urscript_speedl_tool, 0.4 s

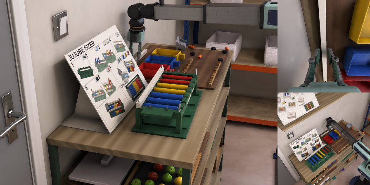R -25 635 1860, -5 100 2, 95 6 -31, 24. Base. Camera 1526, 0 41 91, 100 1 0

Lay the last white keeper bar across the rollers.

speedl(in_tool([-0.001, 0.001, 0.010, 0.00, 0.00, 0.00]), a=5)
rq_move(190)
set_base([0.000, 0.000, 0.000])
